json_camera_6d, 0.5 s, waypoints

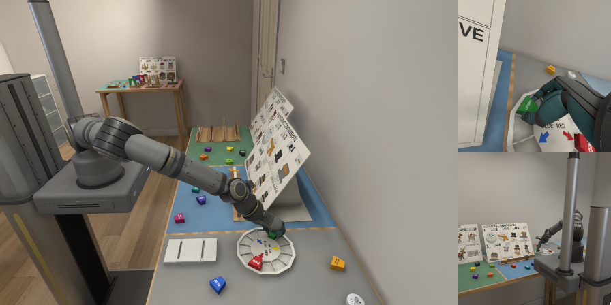R 139 250 761, 17 69 70, 87 24 -44, 14, tips 13 20 104, 13 56 105, 5 37 53. Base. Camera 1386, -2 -88 -47
{"arm": {"position": [0.139, 0.250, 0.761], "rotation": [0.472, -0.683, 0.557, 0.866, 0.239, -0.439], "gripper": 0.014, "thumb": [0.013, 0.020, 0.104], "index": [0.013, 0.056, 0.105], "middle": [0.005, 0.037, 0.053]}, "base": [0.000, 0.000, 0.000]}

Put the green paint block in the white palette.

{"arm": {"position": [0.139, 0.250, 0.761], "rotation": [0.472, -0.683, 0.558, 0.866, 0.239, -0.439], "gripper": 0.022, "thumb": [0.013, 0.013, 0.105], "index": [0.013, 0.064, 0.105], "middle": [0.005, 0.037, 0.055]}, "base": [0.000, 0.000, 0.000]}
